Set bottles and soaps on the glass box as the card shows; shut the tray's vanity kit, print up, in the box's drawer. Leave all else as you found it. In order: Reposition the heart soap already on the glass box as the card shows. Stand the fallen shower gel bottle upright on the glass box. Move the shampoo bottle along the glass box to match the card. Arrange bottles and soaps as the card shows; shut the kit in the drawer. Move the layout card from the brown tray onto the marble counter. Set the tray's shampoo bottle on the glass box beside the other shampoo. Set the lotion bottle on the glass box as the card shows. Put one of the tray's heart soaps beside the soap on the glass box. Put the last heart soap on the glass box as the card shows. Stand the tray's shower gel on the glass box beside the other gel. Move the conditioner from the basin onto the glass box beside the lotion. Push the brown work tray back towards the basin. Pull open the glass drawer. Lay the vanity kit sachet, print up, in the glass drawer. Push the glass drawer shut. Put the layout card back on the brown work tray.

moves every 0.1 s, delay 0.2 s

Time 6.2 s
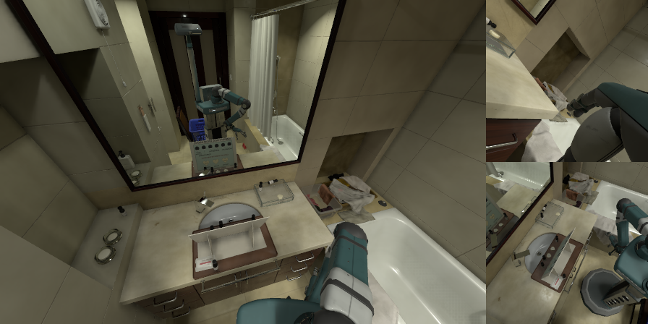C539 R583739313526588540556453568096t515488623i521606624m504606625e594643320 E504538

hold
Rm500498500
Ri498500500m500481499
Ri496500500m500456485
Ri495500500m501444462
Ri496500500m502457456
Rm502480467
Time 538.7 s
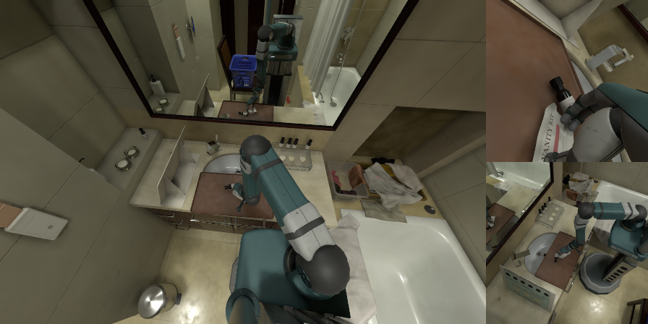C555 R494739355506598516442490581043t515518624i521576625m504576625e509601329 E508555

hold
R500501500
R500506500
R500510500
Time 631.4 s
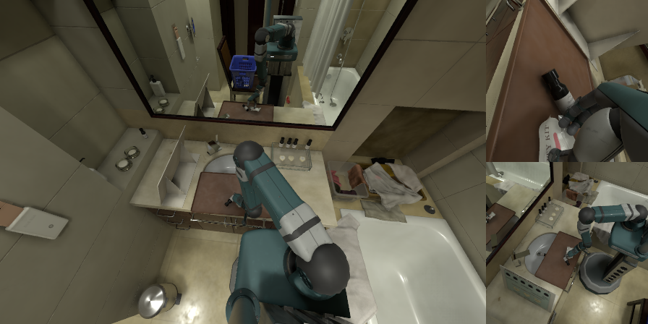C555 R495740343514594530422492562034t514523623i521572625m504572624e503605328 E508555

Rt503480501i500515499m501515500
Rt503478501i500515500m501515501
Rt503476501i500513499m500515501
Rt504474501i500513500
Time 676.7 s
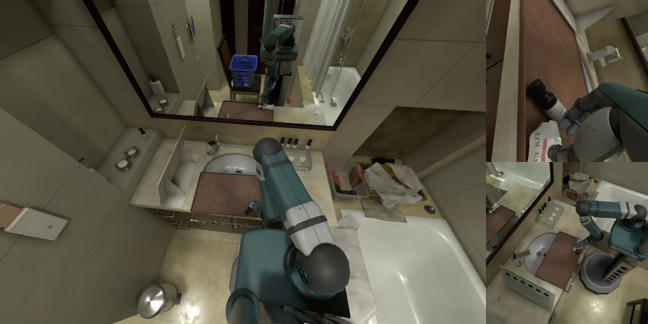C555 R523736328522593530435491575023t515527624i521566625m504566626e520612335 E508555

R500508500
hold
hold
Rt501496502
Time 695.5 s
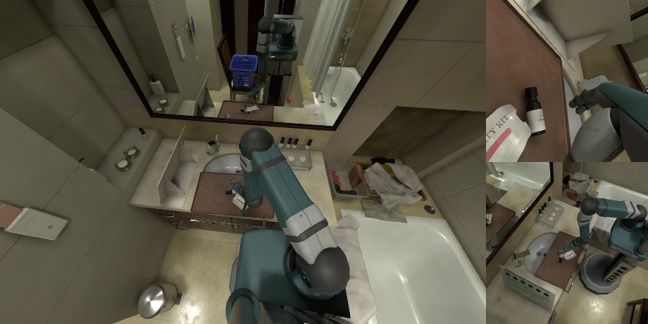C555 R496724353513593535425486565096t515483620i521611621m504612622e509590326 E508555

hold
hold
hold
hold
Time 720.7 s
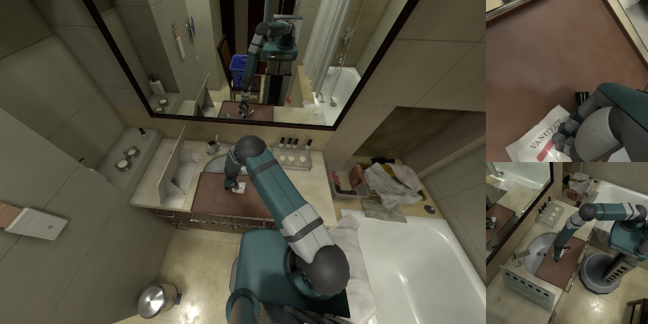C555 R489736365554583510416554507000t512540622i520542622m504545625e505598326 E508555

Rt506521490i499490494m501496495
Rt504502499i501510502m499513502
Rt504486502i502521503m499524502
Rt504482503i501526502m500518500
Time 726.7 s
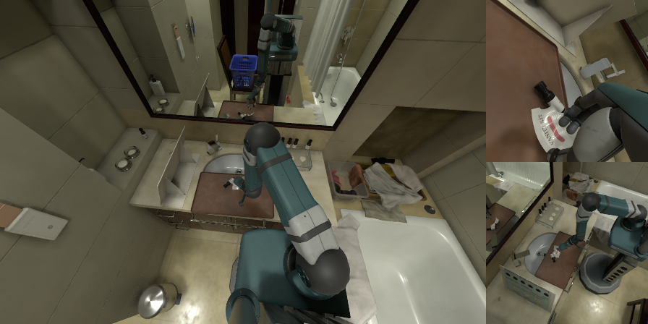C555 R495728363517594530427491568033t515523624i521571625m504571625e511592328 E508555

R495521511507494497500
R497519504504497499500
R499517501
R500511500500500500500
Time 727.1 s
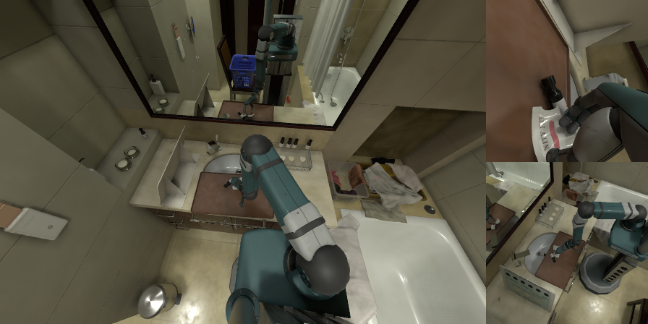C555 R493736369519589542420488559033t515523624i521571625m504571625e510604330 E508555

hold
hold
Ri500499500
R499502500t501500501
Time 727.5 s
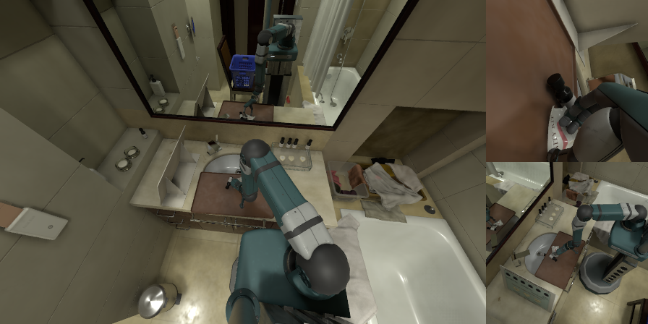C555 R493739370519588543420488559032t514523624i521571626m504571625e509606330 E508555

R499503500
R500504500
hold
Rt502500500
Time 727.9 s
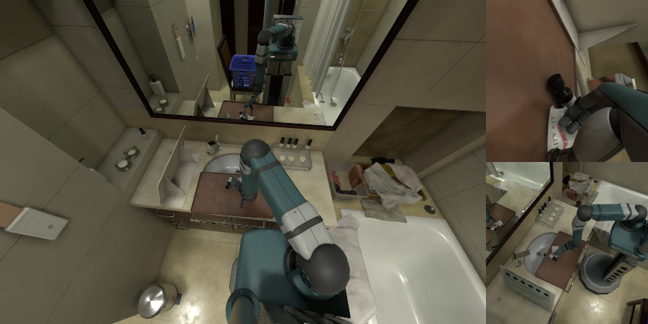C555 R493739370519588543420488559031t514524624i521570625m504571625e509606331 E508555

Rt502499500
hold
R498504500t502498501
hold
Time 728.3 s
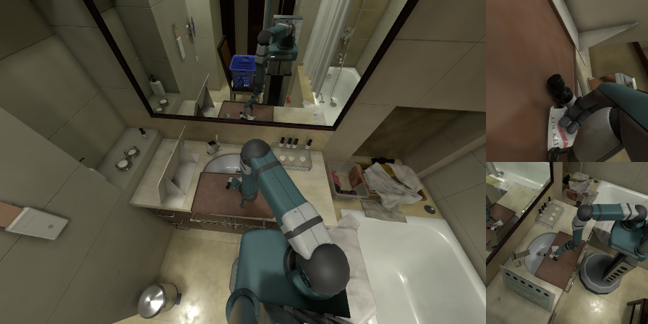C555 R493739370519588543420489559030t515525624i521570625m504571625e510606331 E508555

R498504498499501501500t502498501
R498504495496503503500
R498504492494504504500t503497501
R499504490494505504500t505496501i500501500
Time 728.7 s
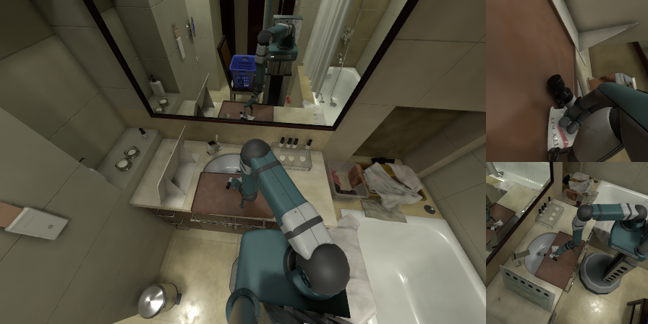C555 R493740369518590540421489560030t512525624i521570625m504571625e509606330 E508555

R499504489494505504500t507495501
R500505489494505504500t509494501
R500505489494505504500t510494501
R500506488494505504500t512493501i501499500
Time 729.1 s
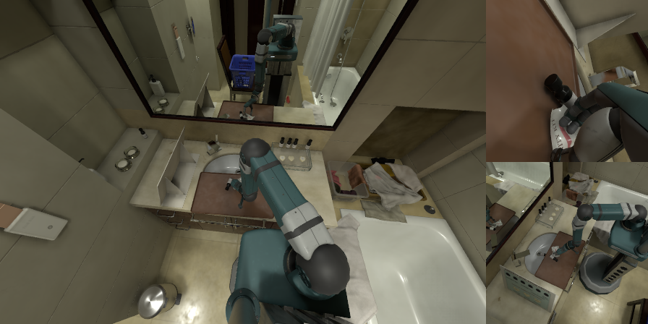C555 R492740366516593533425489566029t510526624i521571626m504571625e509604330 E508555

R500506488493505504500t513492502
R500506487493505504500t514491502
R500505487494505504500t514489502
R500505487494505504500t515488502i500498500
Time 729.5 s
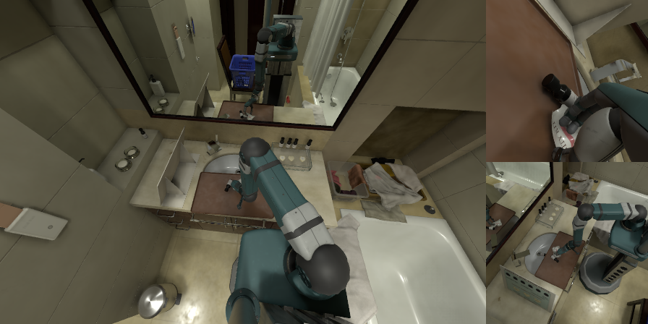C555 R492740362513596525431491572028t511528623i521571626m504571625e508603329 E508555

R500506487494506504500t515488502
R500505487494506504500t515487502
R500505487495506504500t515487502
R500505488495506504500t515486502
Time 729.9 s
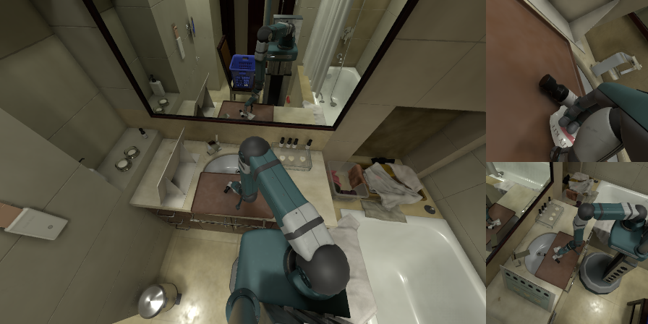C555 R491740358509598517437493577028t514527623i521570626m504571625e508601329 E508555

R501505487495506504500i500500499
R501505487496505504500t512486501
R501505490497504503500
Rt508487501i500501500
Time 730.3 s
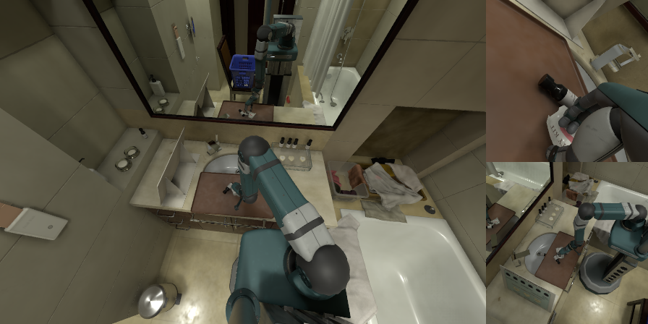C555 R491739355506599511443494582030t519525624i521569625m504571625e507600328 E508555

R501504496t506488501i500501501
Rt504489501
Rt502490501
Rt501492501
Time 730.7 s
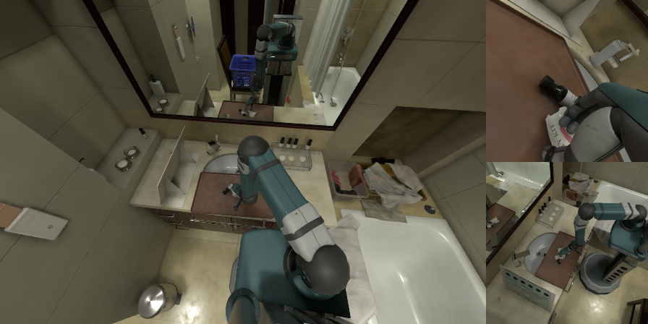C555 R491739353504599509445495583036t522520625i521571625m504571625e507600328 E508555

Rt500494501
R502505498t499496501
Rt497498500
Rt496500500
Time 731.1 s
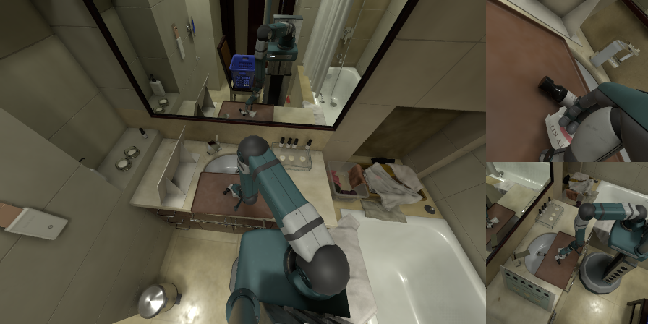C555 R491739353504600509445495583039t521516625i521571626m504571625e507600328 E508555

Rt495501500
Rt494503500
Rt494504500
Rt493505499
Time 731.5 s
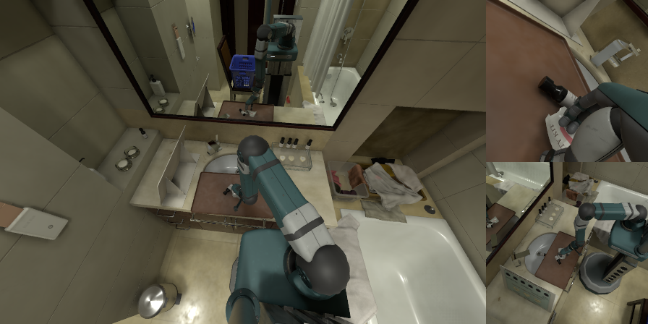C555 R491739353504600508445495583038t520517625i521571626m504571625e507600328 E508555

Rt492505499
Rt491506499
Rt490507499
Rt490508499
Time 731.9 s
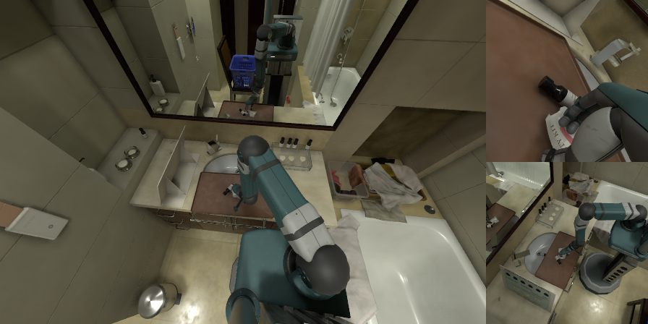C555 R491739353504600508445495584037t519519625i521571626m504571625e507600329 E508555

Rt491508498
Rt492507498
hold
Rt498504499
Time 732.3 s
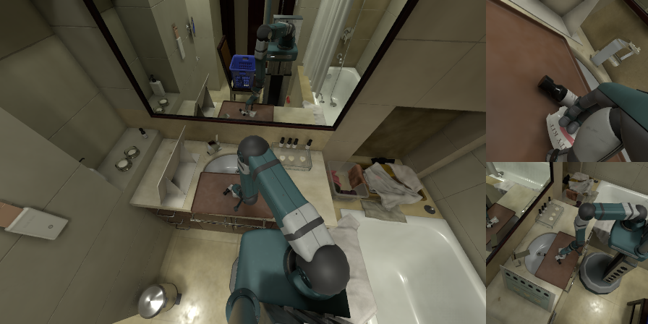C555 R491740353504600508445495584032t513523624i521571626m504571625e507600329 E508555

Rt500502500
Rt502501500
Rt503500501
Rt504500501
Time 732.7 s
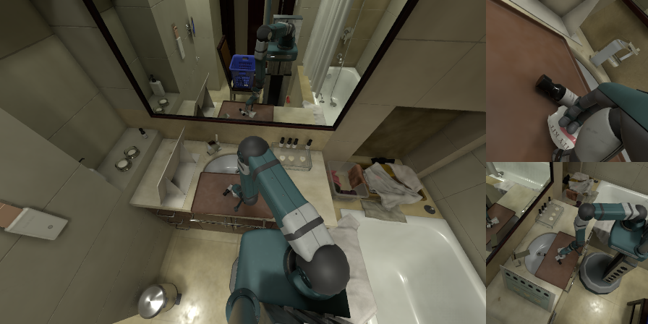C555 R491740353504599509445494583029t509526623i521570625m504570625e507601329 E508555

Rt505499501
Rt506499501
Rt507498501
Rt508498501
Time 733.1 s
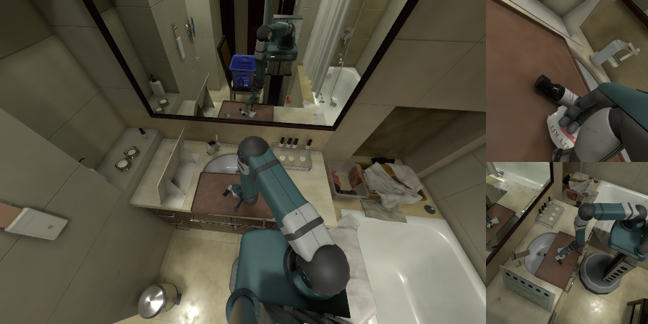C555 R491740353504599509445494583029t510526624i521570625m504570625e507601328 E508555

Rt509497501
Rt510497501
Rt510497501
Rt510497501
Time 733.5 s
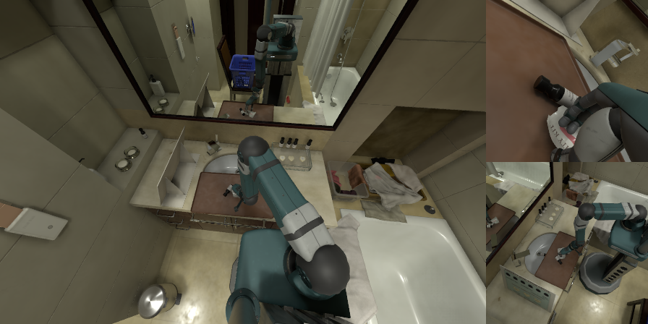C555 R491740353504599509445494583030t511525624i521570626m504570625e507600328 E508555

hold
Rt509497501
hold
Rt507497500
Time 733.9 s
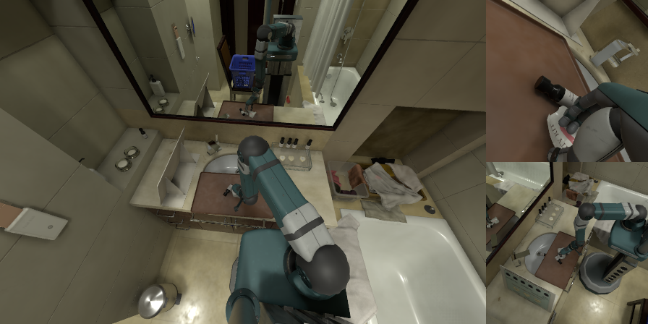C555 R491740353504599509445495583031t515524624i521570626m504570625e507600328 E508555

hold
hold
Rt504498501
hold
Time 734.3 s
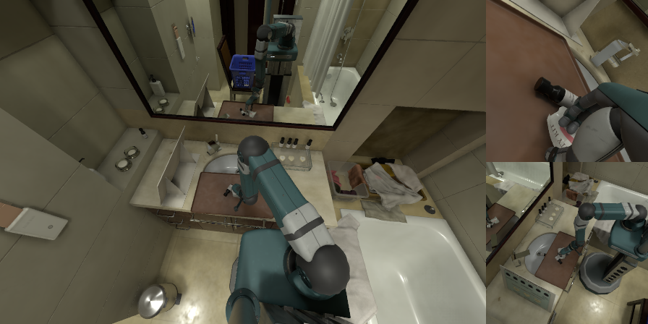C555 R491740353504600509445495583032t518523624i521570626m504570625e507600328 E508555

Rt503498501
Rt502498501
hold
Rt501498500
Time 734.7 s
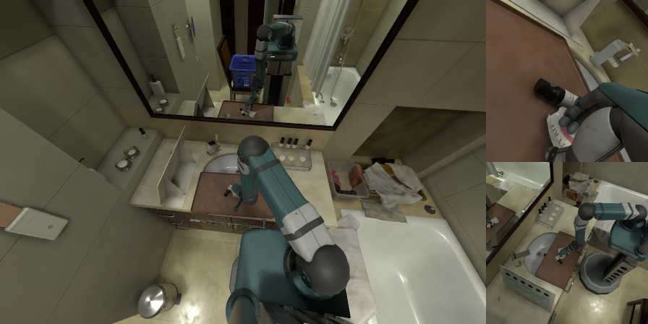C555 R491740353504600509445495583032t518523625i521570626m504570625e507600328 E508555

hold
Rt500499500
hold
Rt500499501
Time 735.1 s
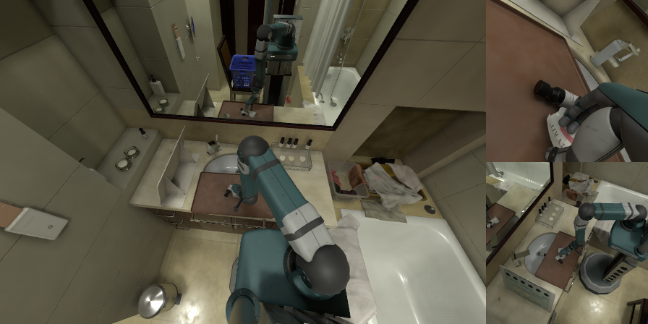C555 R491740353504600509445495583032t517523624i521570626m504570625e507600328 E508555

Rt499499501
hold
hold
Rt498498500
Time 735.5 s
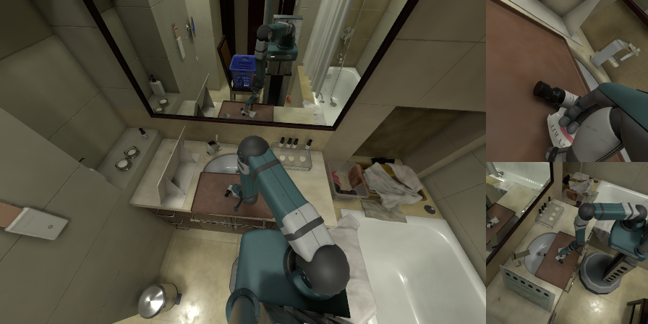C555 R491740353504600509445495583032t517523625i521570626m504570625e507600328 E508555

hold
Rt497498500
hold
hold
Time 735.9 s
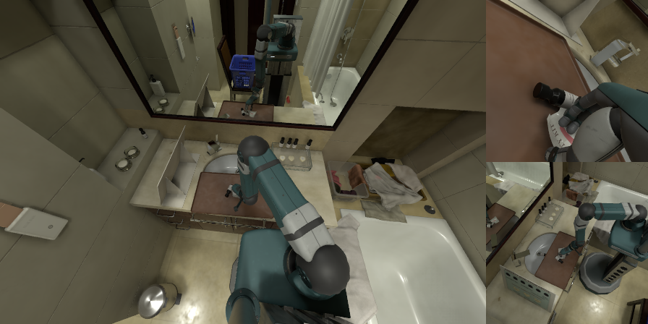C555 R491740353504600509445495583032t517523624i521570626m504570625e507600328 E508555

Rt496498501
hold
hold
Rt495498500
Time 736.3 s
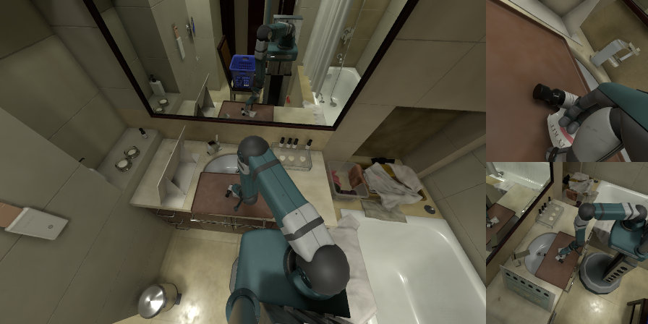C555 R491739353504600509445495583032t517523625i521570626m504570625e507600328 E508555

hold
hold
Rt494498500
hold
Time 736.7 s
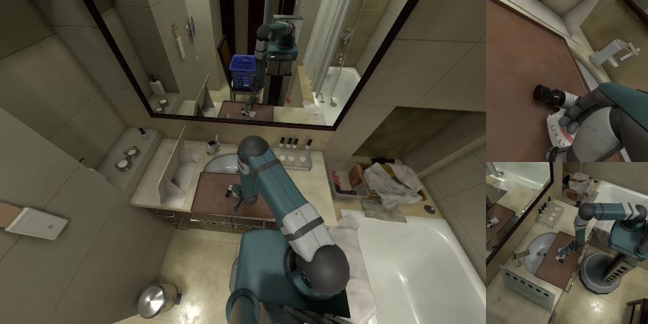C555 R491739353504600509445495583032t517523625i521570626m504570625e507600328 E508555

hold
Rt493498500
hold
hold
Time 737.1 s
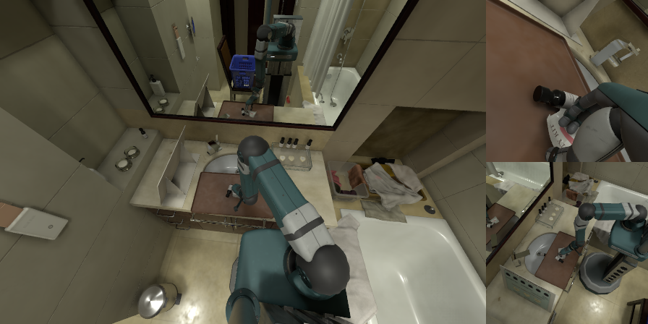C555 R491739353504600509445495584032t517523625i521570626m504570625e507600329 E508555

hold
Rt492498500
hold
Rt492498499
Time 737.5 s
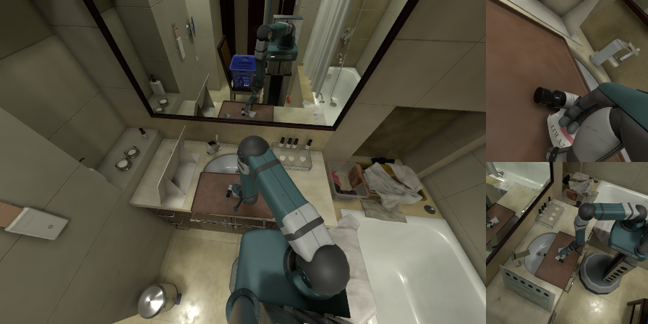C555 R491739353504600509445495584032t517523625i521570626m504570625e507600329 E508555

Rt492498499
hold
hold
Rt496499500
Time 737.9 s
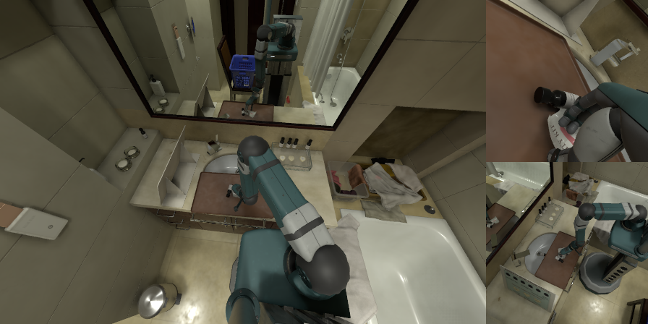C555 R491740353504600509445495584032t513523624i521570626m504570625e507600328 E508555

Rt498499501
Rt499499501
Rt501500501
hold
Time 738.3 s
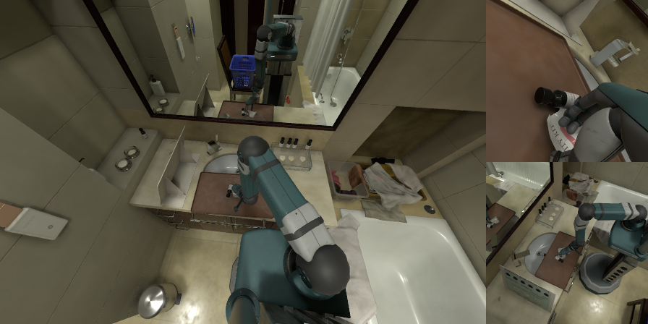C555 R491740353504600509445495583033t511522624i521570626m504570625e507600329 E508555

Rt502500500
Rt503500500
hold
Rt504500501
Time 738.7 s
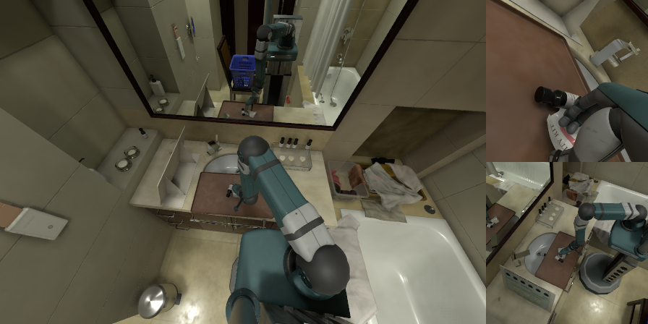C555 R491740353504600509445495583032t511523624i521570626m504570625e507600329 E508555

hold
Rt505500501
Rt506500500
hold
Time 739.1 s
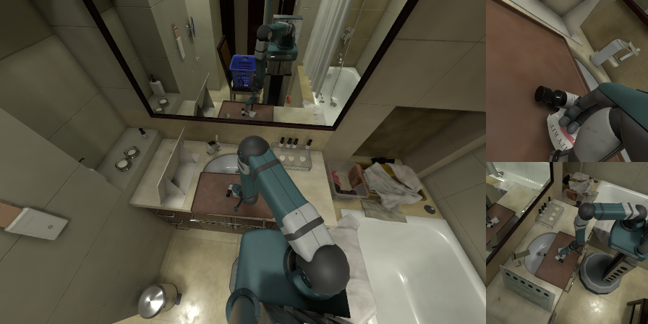C555 R491740353504600509445495583032t512523625i521570626m504570625e507600329 E508555

Rt507500500
Rt507501500
Rt508501501
hold
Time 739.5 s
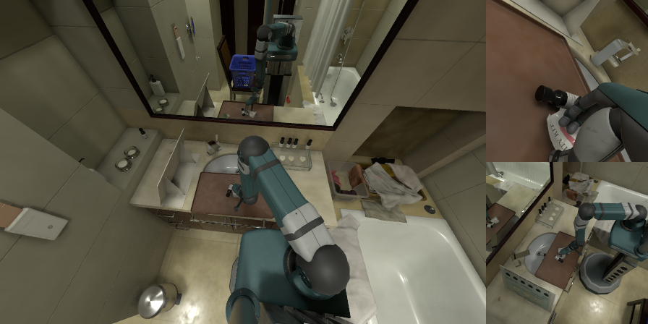C555 R491740353504599509445495583033t512522624i521570626m504570625e507600328 E508555

Rt509501501
Rt510501500
Rt510502500
Rt511502500
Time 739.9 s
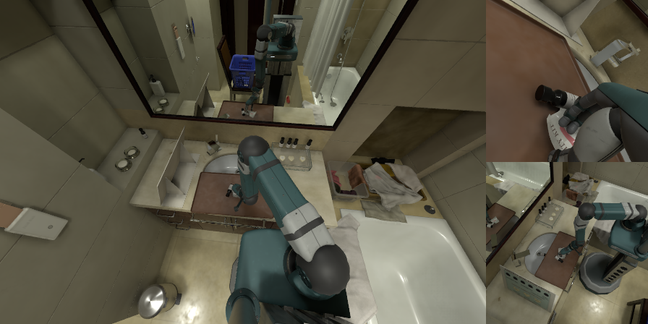C555 R491740353504599509445495583032t512523625i521570626m504570625e507600328 E508555

hold
hold
hold
hold
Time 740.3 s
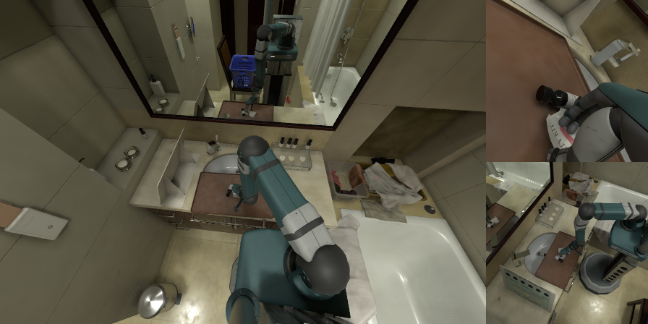C555 R491740353504599509445495583032t516523624i521570626m504570625e507600328 E508555

hold
Rt505501500
Rt504501500
Rt503501500
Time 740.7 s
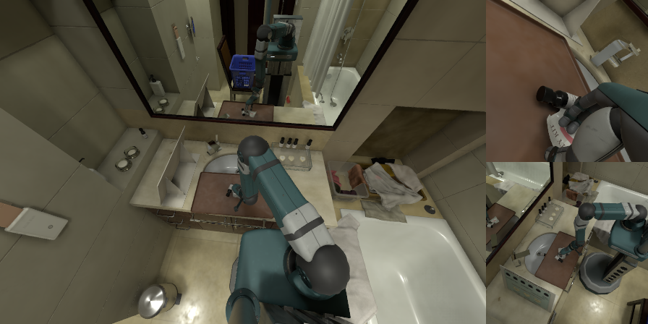C555 R491740353504600509445495583032t518523624i521570626m504570625e507600328 E508555

Rt502501500
Rt500501500
hold
Rt499500500
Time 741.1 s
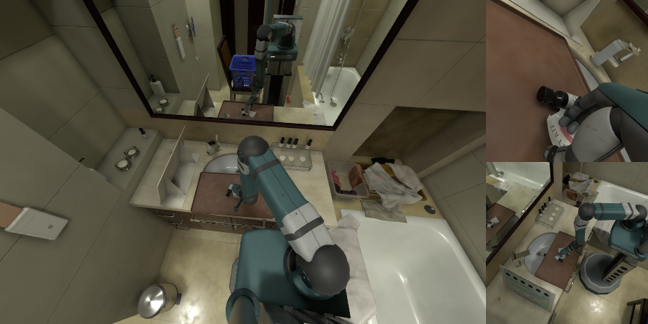C555 R491740353504600509445495583031t520524624i521570626m504570625e507600328 E508555

Rt498500500
Rt497500500
Rt496500500
hold
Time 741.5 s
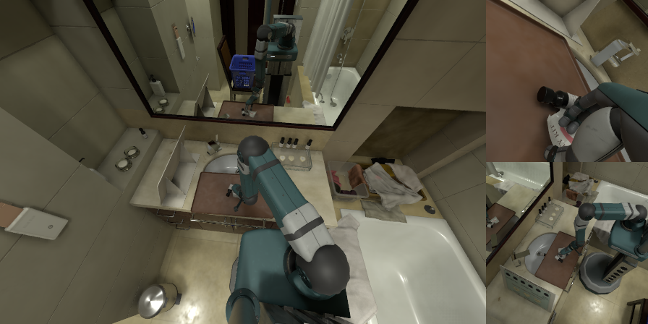C555 R491740353504600509445495583031t519524624i521570626m504570625e507600328 E508555

Rt495500501
Rt494500501
hold
Rt493499500
